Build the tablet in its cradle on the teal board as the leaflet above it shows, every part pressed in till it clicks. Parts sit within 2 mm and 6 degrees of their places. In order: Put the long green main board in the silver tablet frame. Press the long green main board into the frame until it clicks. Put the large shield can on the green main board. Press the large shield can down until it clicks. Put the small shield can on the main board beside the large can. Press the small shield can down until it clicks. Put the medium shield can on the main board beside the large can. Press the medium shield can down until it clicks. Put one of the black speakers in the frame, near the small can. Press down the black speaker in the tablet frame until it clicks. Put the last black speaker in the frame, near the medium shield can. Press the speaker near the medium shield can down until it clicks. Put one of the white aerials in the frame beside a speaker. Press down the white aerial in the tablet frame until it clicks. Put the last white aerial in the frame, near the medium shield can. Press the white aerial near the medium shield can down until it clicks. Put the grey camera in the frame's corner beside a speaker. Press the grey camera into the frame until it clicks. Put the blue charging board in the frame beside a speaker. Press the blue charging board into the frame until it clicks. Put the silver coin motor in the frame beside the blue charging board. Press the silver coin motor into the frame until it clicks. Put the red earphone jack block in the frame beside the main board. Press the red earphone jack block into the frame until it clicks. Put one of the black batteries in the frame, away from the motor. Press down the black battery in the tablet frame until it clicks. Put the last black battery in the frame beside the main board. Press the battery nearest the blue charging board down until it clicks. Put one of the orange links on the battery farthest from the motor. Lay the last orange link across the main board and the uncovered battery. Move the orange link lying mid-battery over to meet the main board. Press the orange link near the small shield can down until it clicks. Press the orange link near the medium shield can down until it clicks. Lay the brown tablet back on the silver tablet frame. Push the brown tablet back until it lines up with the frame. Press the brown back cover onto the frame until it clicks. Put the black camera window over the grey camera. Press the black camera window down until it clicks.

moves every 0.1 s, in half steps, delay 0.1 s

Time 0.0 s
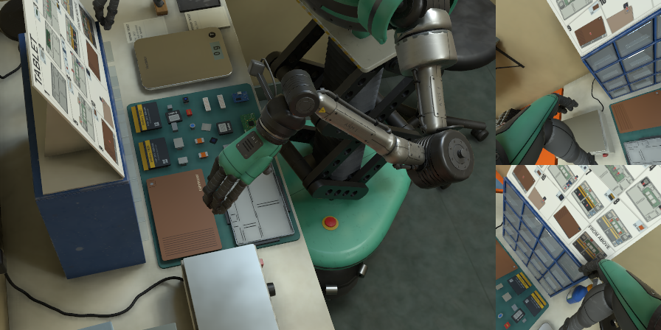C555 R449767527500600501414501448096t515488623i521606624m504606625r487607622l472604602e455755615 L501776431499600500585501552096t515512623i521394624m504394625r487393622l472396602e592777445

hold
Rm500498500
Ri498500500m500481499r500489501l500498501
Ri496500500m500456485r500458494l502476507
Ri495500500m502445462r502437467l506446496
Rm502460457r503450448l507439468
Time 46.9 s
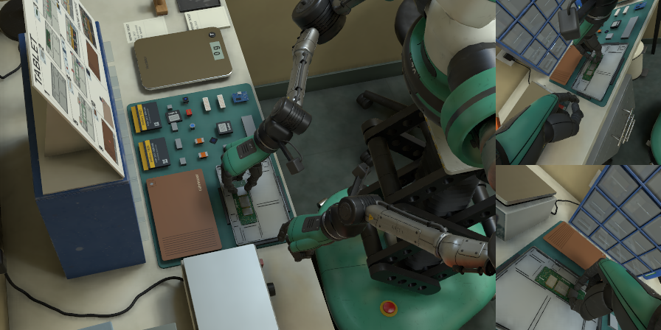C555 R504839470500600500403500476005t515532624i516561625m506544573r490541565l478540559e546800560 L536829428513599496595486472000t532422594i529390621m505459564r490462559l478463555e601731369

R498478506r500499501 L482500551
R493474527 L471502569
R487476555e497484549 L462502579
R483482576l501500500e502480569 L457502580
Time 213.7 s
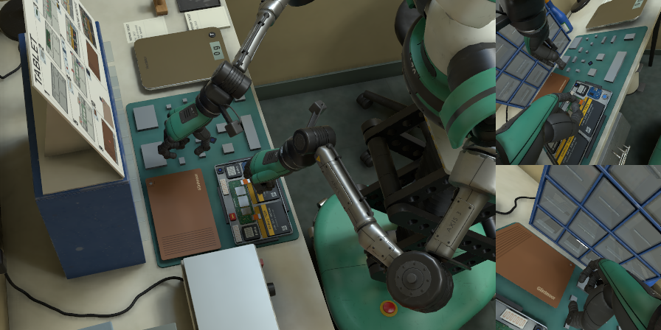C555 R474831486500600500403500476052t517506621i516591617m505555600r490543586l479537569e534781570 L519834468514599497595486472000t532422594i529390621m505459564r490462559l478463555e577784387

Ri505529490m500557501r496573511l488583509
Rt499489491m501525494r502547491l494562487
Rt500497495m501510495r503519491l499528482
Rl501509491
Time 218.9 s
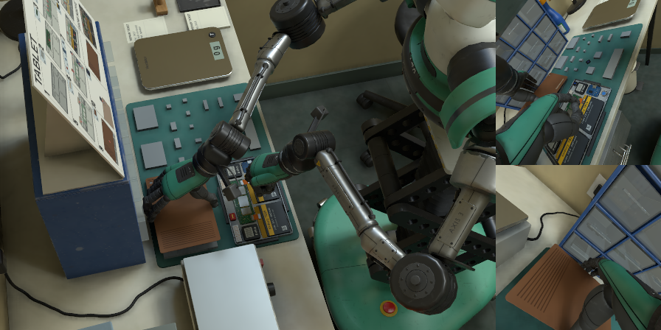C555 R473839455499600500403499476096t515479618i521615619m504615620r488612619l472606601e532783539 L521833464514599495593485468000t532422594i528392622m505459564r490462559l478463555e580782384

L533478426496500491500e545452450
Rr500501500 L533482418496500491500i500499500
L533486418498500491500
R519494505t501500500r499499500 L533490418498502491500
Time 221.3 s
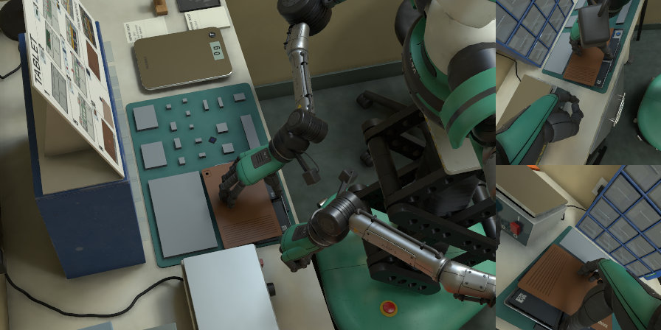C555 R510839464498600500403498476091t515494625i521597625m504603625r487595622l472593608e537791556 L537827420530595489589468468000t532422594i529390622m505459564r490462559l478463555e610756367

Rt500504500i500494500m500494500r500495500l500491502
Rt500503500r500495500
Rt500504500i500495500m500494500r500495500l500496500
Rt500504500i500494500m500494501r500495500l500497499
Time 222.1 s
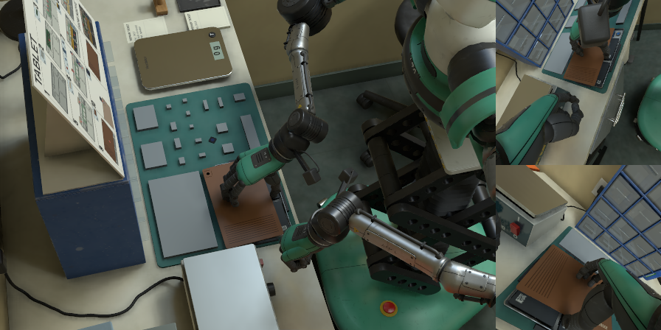C555 R510839464498600500403498476071t515504624i521586625m504593625r487583622l472578609e537791556 L537827420530595489589468468000t532422594i529390622m505459564r490462559l478463555e610756367

R501498502t500486500i500519500m500508501r500519500l500523495
R499496502m500510500r500515500l500520494
R499496502t500494499i500508499m500510500r500509500 L500500500
Ri500500501m500504500
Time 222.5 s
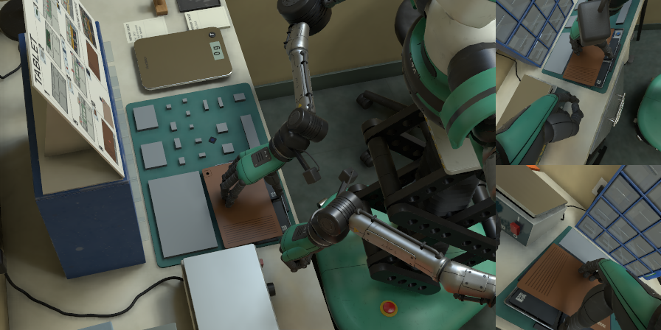C555 R510838464499600500403499476096t515491624i521605624m504604625r487602622l472601604e537791557 L537827420530595489589468468000t532422594i529390622m505459564r490462559l478463555e610756367

R500498500t500501500i500498501m499500500
Rm500498500
hold
hold
R512496503501498496500
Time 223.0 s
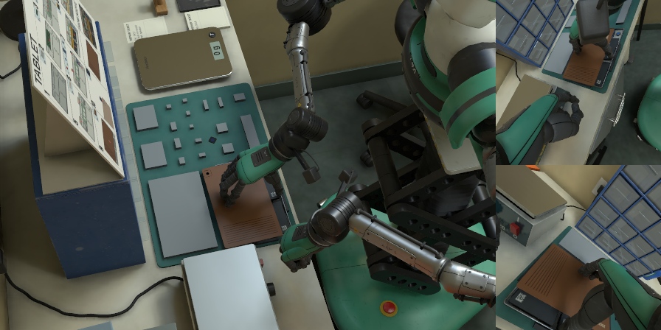C555 R510838464499600500403499476096t515492624i521603625m504603625r487603622l472602604e537791556 L537827420530595489589468468000t532422594i529390622m505459564r490462559l478463555e610756367

R528492505502496492500
R533494507502498492500
R527500507
R517504505
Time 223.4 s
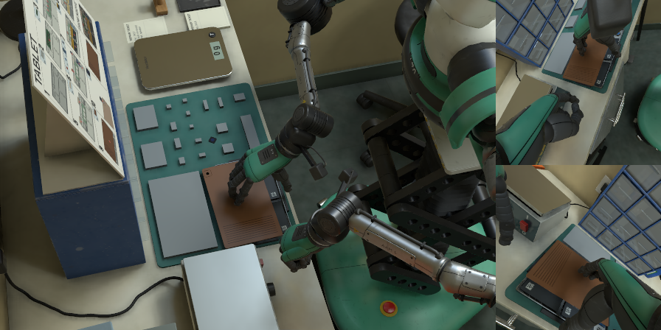C555 R516837466503600501403503474096t515492624i521603625m504603625r487603622l472602604e538792558 L537827420530595489589468468000t532422594i529390622m505459564r490462559l478463555e610756367

R508506502
R506504502
R508502502
R512502503500502500500
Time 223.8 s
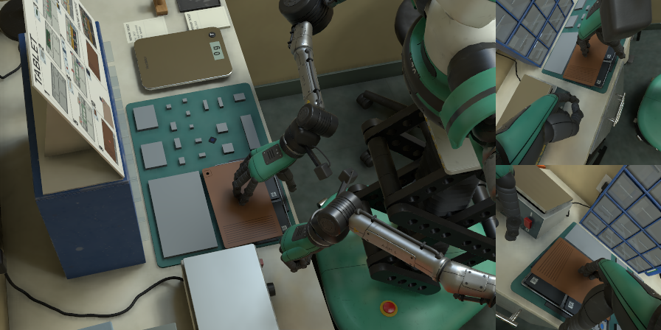C555 R518838466503600501403503474096t515492624i521603625m504604625r487603622l472602604e538792558 L537827420530595489589468468000t532422594i529390622m505459564r490462559l478463555e610756367

R513502506m500498500
R513502506501502498500
R512500503501502498500e498498499
R512500503501504498500m500497501e498498499
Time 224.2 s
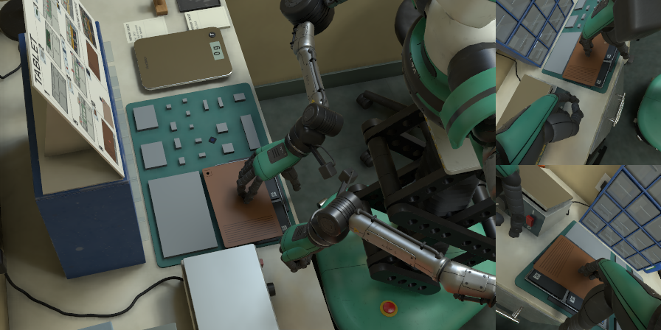C555 R520838467503600501403503476096t515492624i521603625m504604625r487603622l472602604e539793558 L537827420530595489589468468000t532422594i529390622m505459564r490462559l478463555e610756367

R512500503
R510500503
hold
hold
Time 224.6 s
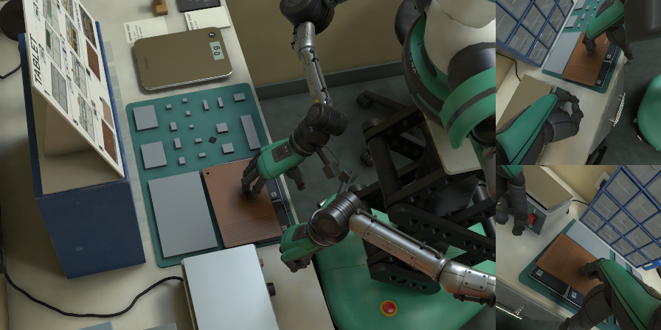C555 R522838467503600501403503477096t515492624i521603625m504603625r487603622l472602604e539793558 L537827420530595489589468468000t532422594i529390622m505459564r490462559l478463555e610756367

Rm499497500
hold
R498496499
R494490500m500498501
R471490492500498500500m500500501
R444494485500494500500m501502500
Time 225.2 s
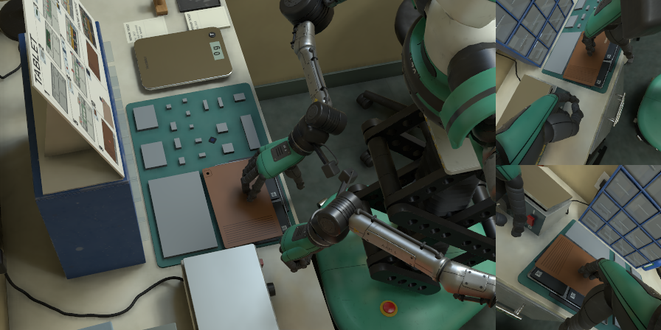C555 R518837466504600501403504476095t515492624i521603625m503601626r487603622l472602604e538792558 L537827420530595489589468468000t532422594i529390622m505459564r490462559l478463555e610756367

R447502483500494500500
R467506491
R488510497
R498510499
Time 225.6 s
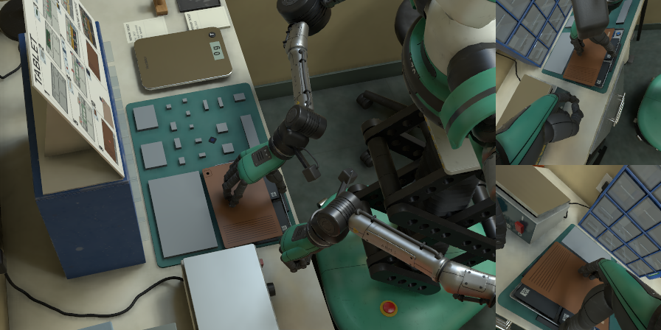C555 R512838464503600501403504474096t515492624i521603625m504602625r487603622l472602604e537791556 L537827420530595489589468468000t532422594i529390622m505459564r490462559l478463555e610756367

R503508503
R507506506500504500500
R509506507501506498500
R508506508501506498500
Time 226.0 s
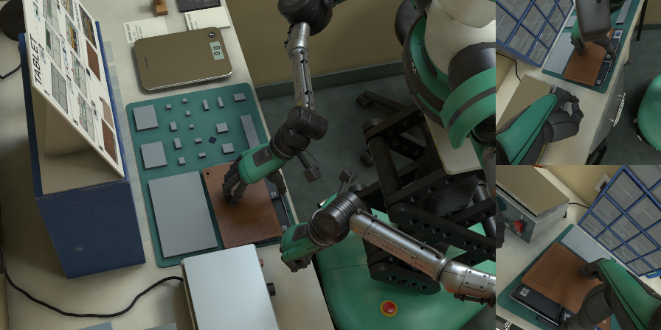C555 R512838465503600501403503476096t515492624i521603625m505605625r487603622l472602604e538792557 L537827420530595489589468469000t532422594i529390622m505459564r490462559l478463555e610756367

Rm498497501
Rm498496501
hold
Rm498495501
hold
R505504504m498494501
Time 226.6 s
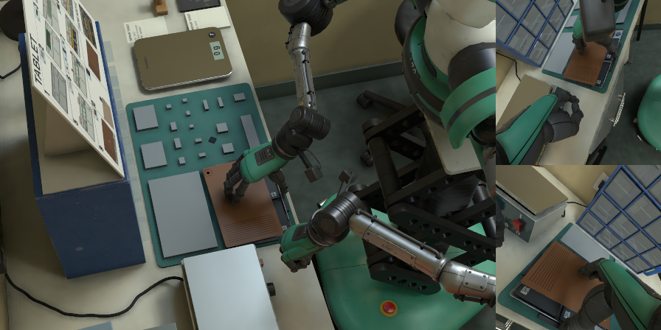C555 R513838465502600501403502477096t515492624i521603625m504605625r487603622l472602604e538792557 L537827420530595489589468468000t532422594i529390622m505459564r490462559l478463555e610756367

R511504505501504496500e498498499
R513506506
R513506506501504498500m500494501
R515506506
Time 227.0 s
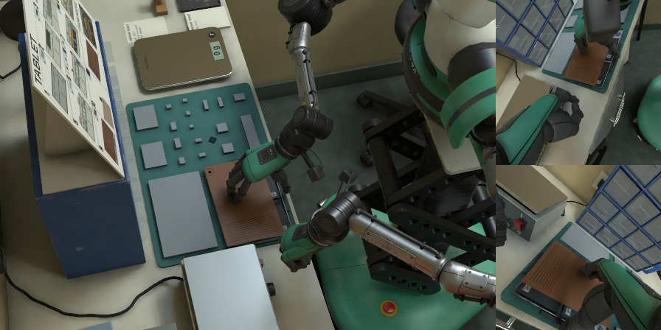C555 R515838466502600500402502479096t515492624i521603625m503604625r487603622l472602604e538792557 L537827420530595489589468468000t532422594i529390622m505459564r490462559l478463555e610756367

R515506504501504498500
R515504504m501494501
R515504504501502496500
R512506503m501495501
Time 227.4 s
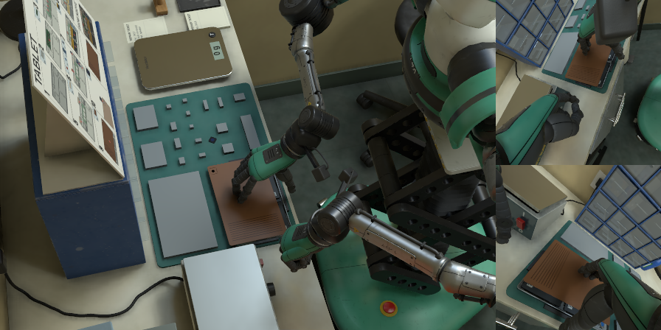C555 R518838467502600500402502481095t515492624i521603625m504601625r487603622l472602604e539793557 L537827420530595489589468468000t532422594i529390622m505459564r490462559l478463555e610756367

Rm501498501
hold
Rm501498501
Rm501498501
R506504502501502496500
R510504503m501499501
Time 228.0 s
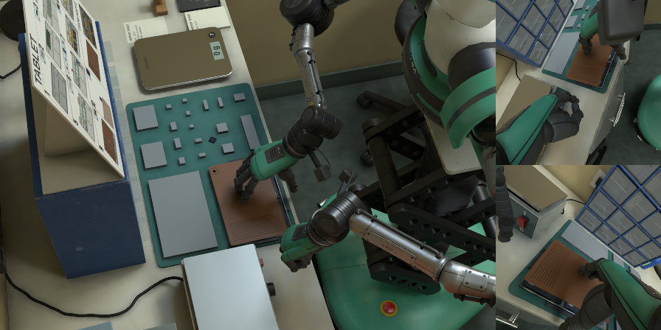C555 R518838467503600500402503482096t515492624i521603625m504603626r487603622l472602604e539793557 L537827420530595489589468469000t532422594i529390622m505459564r490462559l478463555e610756367

R513506504501502498500
R513506504501502498500
R513506506
R511506505501502496500m499496500
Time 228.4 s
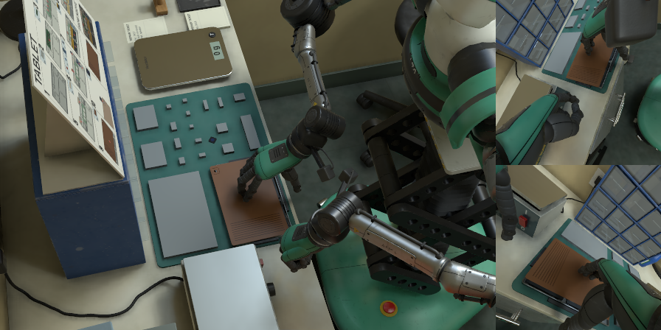C555 R521838467502600500401502483096t515492624i521603625m505604626r487603622l472602604e539794557 L537827420530595489589468469000t532422594i529390622m505459564r490462559l478463555e610756367

R509506505m499495500
hold
Rm499495501
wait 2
R506504502501502498500m499495501
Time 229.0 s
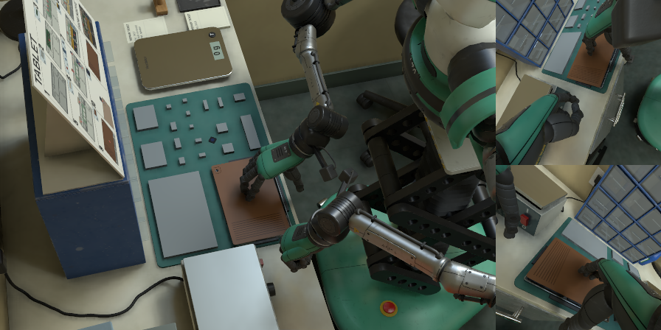C555 R521838467503600500401503484096t515492624i521603625m504603625r487603622l472602604e540794557 L537827420530595489589468468000t532422594i529390622m505459564r490462559l478463555e610756367

R508504502501504498500
R509504505m500495501
R511504505501504498500m500495501
Rm500496501
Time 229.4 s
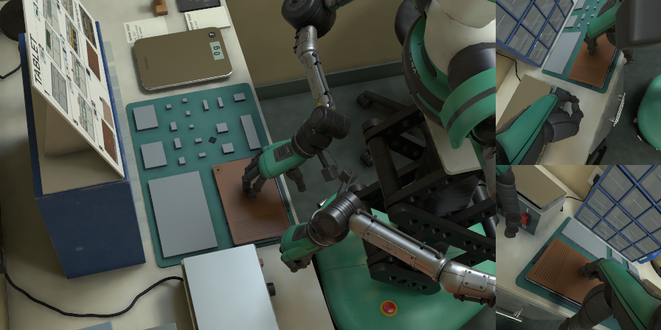C555 R523839468502600500401502486096t515492624i521603625m504602625r487603622l472602604e540794557 L537827420530595489589468468000t532422594i529390622m505459564r490462559l478463555e610756367

hold
hold
R506504502501504496500m500497501
R508504502501506496500
R507504504501504498500
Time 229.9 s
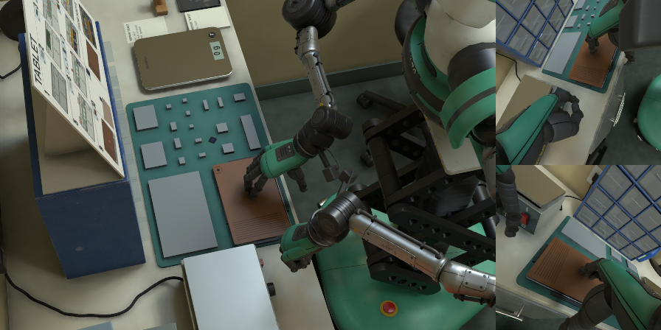C555 R523838468503600500401503489096t515492624i521603625m504603626r487603622l472602604e541795556 L537827420530595489589468469000t532422594i529390622m505459564r490462559l478463555e610756367

hold
hold
Rm499495500
hold
R502498501
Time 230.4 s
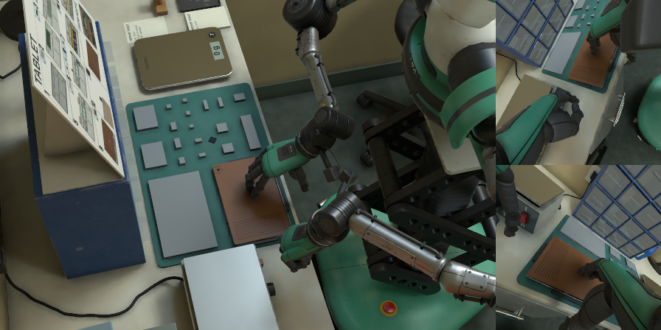C555 R524839468502600500401503489096t515492624i521603625m504602625r487603622l472602604e541795556 L537827420530595489589468468000t532422594i529390622m505459564r490462559l478463555e610756367

R499492502501498498500
R486480513501486498500
R471472529500472500500m500502500e483466553 L498500506
R457474544500456500500m500504500 L490500528501500502500
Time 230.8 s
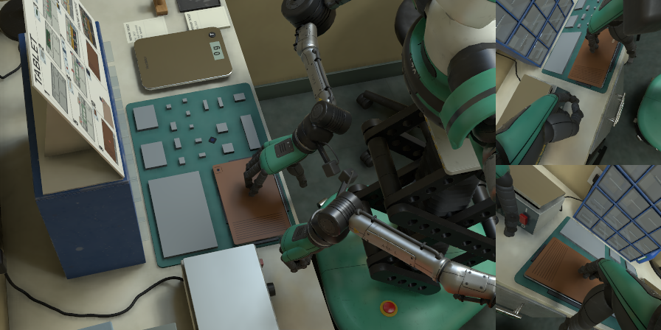C555 R521835471503600501402503479094t515492624i521603625m503599626r487603622l472602604e539792562 L537827420530595489589468468000t532422594i529390622m505459564r490462559l478463555e609756367

R447480550498442499500 L481502553502498507500
R444488553498436499500 L474502572504496509500
R443492555498436501500 L472502579503496511500
R443494555498436501500 L471504581503498511500
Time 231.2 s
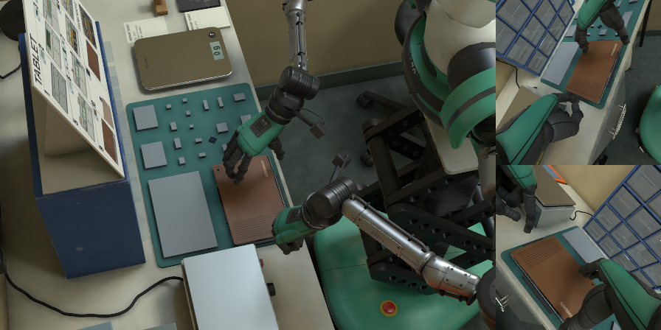C555 R508832484502600502425503434096t515492624i521603625m503602626r487603622l472602604e539781581 L531828436523597492592475470000t532422594i529390622m505459564r490462559l478463555e601764369

R443496555498436499500e508444560 L472506579504498509500
R443498555498438499500e504448545 L470508579504496509500e439546533
R441500554498438501500 L470510579503496511500e442544536
R441502556498436501500 L476516564503498511500e458538532
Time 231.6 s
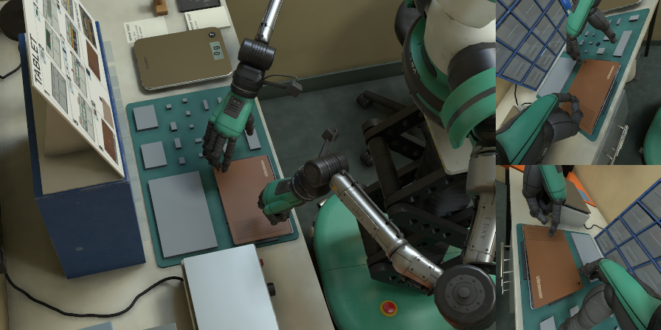C555 R496832495501600502462502407096t515492624i521603625m503602626r487603622l472602604e541771591 L524830453517598495594483471000t532422594i529390622m505459564r490462559l478463555e588775376

R443504555498438499500 L485520546503498511500
R453506543496448499500 L494514523
R467508528496462499500
R486508515498478499500
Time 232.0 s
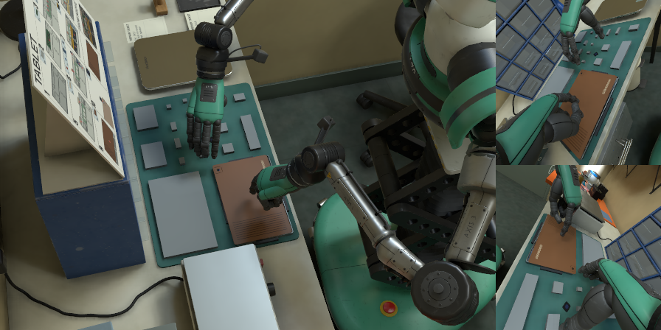C555 R488833503501600500493500400096t515492624i521603625m503602626r487603622l472602604e539770590 L523833457513599496595486472000t532422594i529390622m505459564r490462559l478463555e585779379

R496504505
L502498501
hold
hold
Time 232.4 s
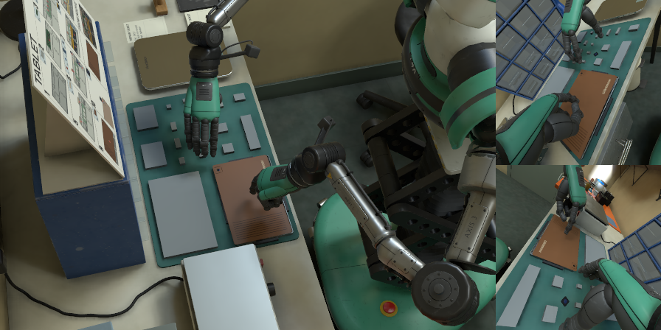C555 R487834504501600499497499400096t515492624i521603625m503602626r487603622l472602604e539771589 L523832457513599496595487472000t532422594i529390622m505459564r490462559l478463555e585779379

hold
L486506542
L475514582
R499500502 L475518593
L480518573
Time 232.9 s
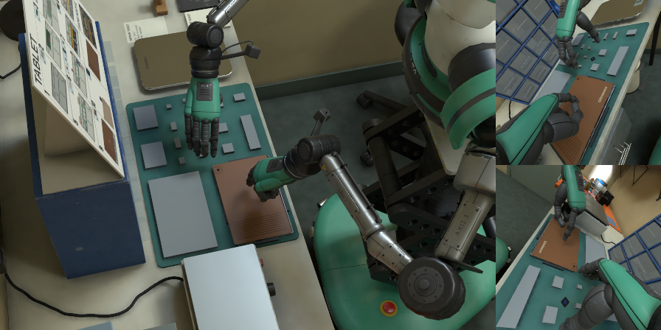C555 R487834503501600500497500400096t515492624i521603625m503602626r487603622l472602604e539771589 L520835468513599497595486472000t532422594i529390622m505459564r490462559l478463555e576786389

L489514540
L498512514
L504508501
L506502502
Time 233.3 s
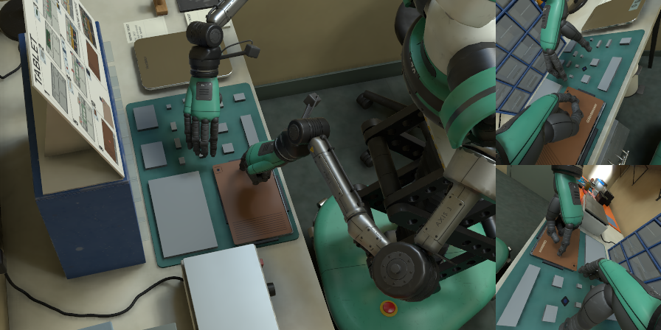C555 R487834503501600500497500400096t515492624i521603625m503602626r487603622l472602604e539771589 L517837476513599496595486472000t532422594i528390621m505459564r490462559l478463555e573789394

L506502502
L506502502i501501500
hold
L504500501i501502500
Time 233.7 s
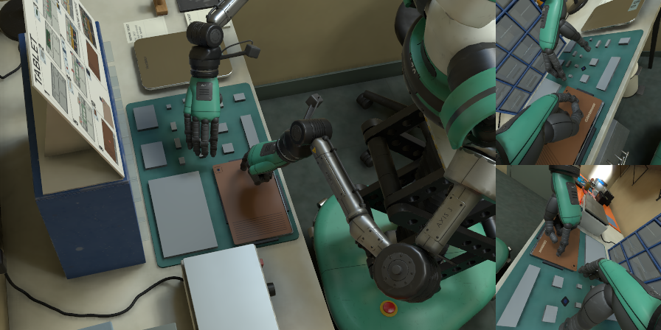C555 R487834504501600500497500400096t515492624i521603625m503602626r487603622l472602604e539771589 L518838476513599497595487472000t532422594i528388621m505459564r490462559l478463555e573789394

L502492501i501503501e492492500
L502482494
L508478457
L516482419
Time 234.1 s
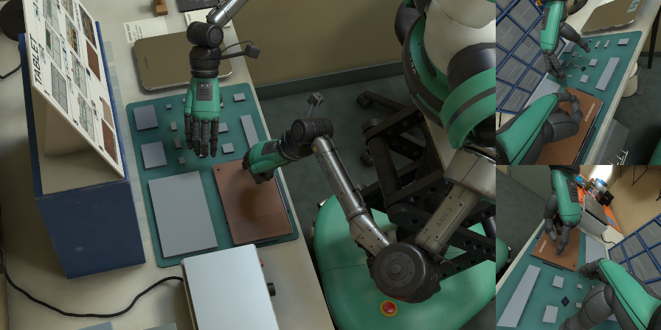C555 R487834504501600500497500400096t515492624i521603625m503602626r487603622l472602604e539771589 L519835475513599497595487472000t532422594i529391621m505459564r490462559l478463555e574786390

L521486410i499499500
L518488426
L509492459
L502496486
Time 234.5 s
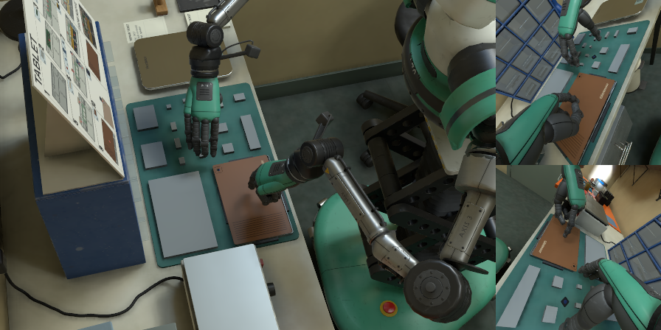C555 R487834503501600500497500400096t515492624i521603625m503602626r487603622l472602604e539771589 L523833458513599497595487472000t532422594i529390621m505459564r490462559l478463555e585779379

hold
hold
L470504512
L439510527
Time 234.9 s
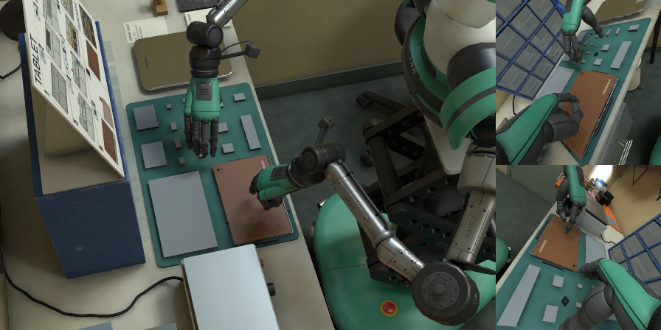C555 R487834504501600500497500400096t515492624i521603625m503602626r487603622l472602604e539771589 L522833457513599497595486472000t532422594i528390621m505459564r490462559l478463555e583780381

L420512536e437518549
L415512537e436512551
L427508532
L448508523
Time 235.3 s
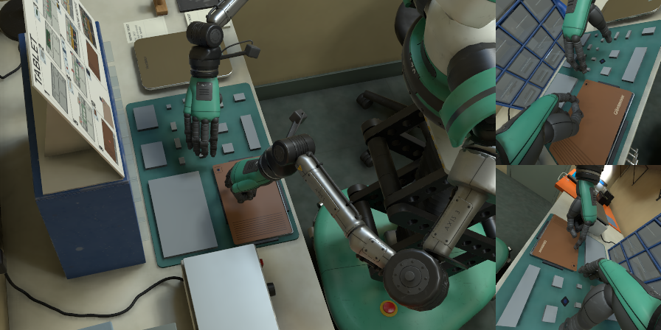C555 R487834504501600500497500400096t515492624i521603625m503602626r487603622l472602604e539771589 L505835465514599496595486472000t532422594i528390621m505459564r490462559l478463555e571783391

L472516511499498502500
L491524504
L504520501
L508506502
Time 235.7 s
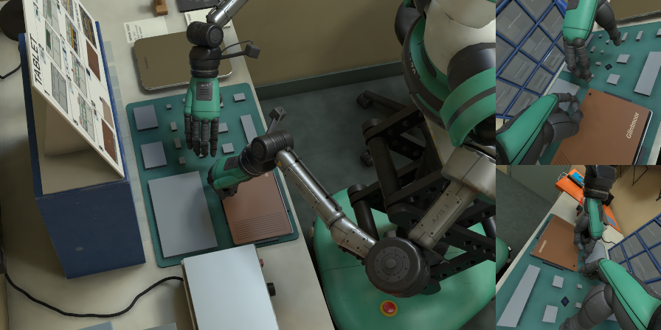C555 R487834504501600500497500400096t515492624i521603625m503602626r487603622l472602604e539771589 L500839467514599496595486473000t532422594i528390621m505459564r490462559l478463555e569785394

L510500503
L510500501
L506500500
L502498501
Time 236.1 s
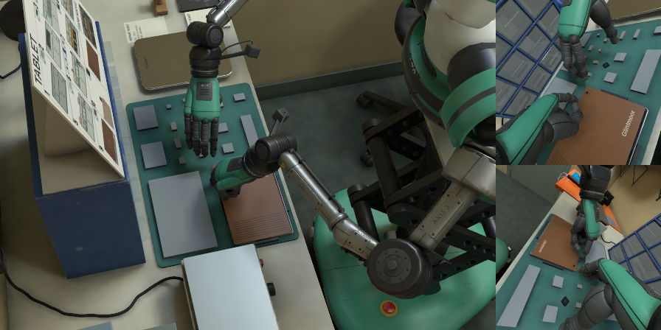C555 R487834504501600500497500400096t515492624i521603625m503602626r487603622l472602604e539771589 L502839467513599496595486473000t532422594i528390621m505459564r490462559l478463555e570785394

L498492501
L496484499i501501500
L500478500
L509478498
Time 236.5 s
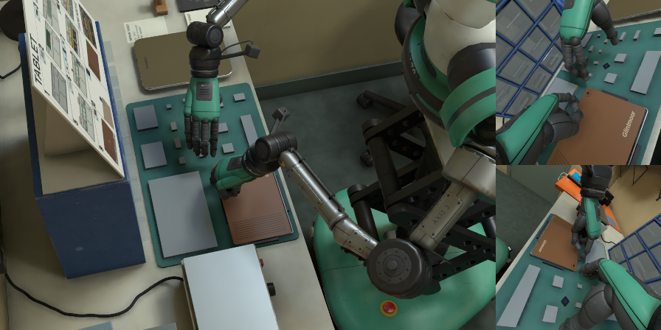C555 R487834504501600500497500400096t515492624i521603625m503602626r487603622l472602604e539771589 L502837467513599496595486473000t532422594i529390621m505459564r490462559l478463555e569785393

L530484488
L552488475
L572490466
L577490461
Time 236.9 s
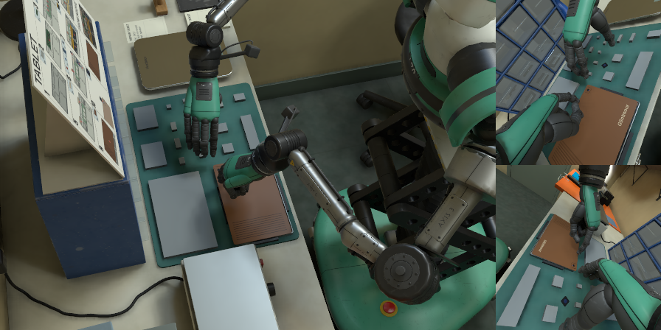C555 R487834504501600499497500400096t515492624i521603625m503602626r487603622l472602604e539771589 L511834463513599496595487473000t532422594i529390621m505459564r490462559l478463555e576783387

L567492467
L550494476e536476468
L528498489
hold
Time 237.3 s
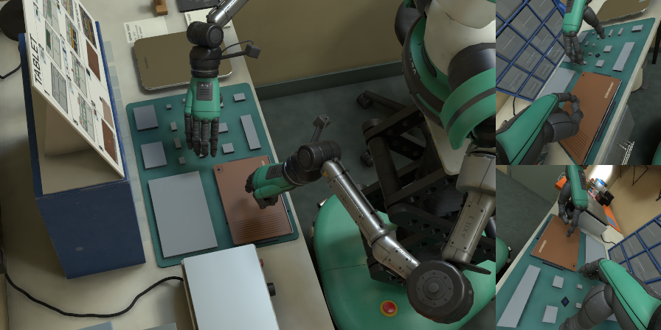C555 R487834504501600500497500400096t515492624i521603625m503602626r487603622l472602604e539771589 L522832457512599496595487473000t532422594i529390621m505459564r490462559l478463555e584779379

hold
hold
Rl501498501
Rt500499500i499500500m500494500r500498500 L501498498
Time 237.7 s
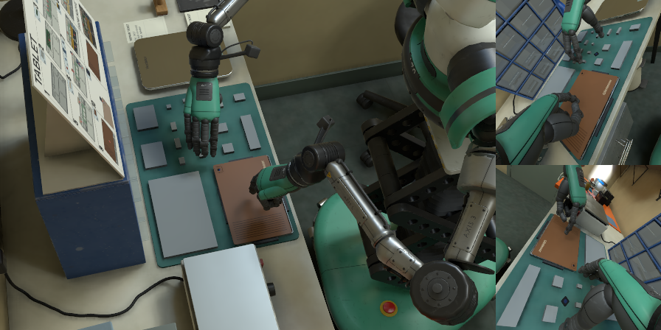C555 R487834504501600500497500400096t515492624i521603625m503602626r487603622l472601604e539771589 L522833458513599496595486473000t532422594i529390621m505459564r490462559l478463555e584779380

Rt500498500i498501499m501471494r500479499l501492503
Rt500497500i496502499m502448472r501452486l502468504 L500500500
Rt500498499i495503498m502453456r502442456l506443484
Rm504474462r502462449l506450460
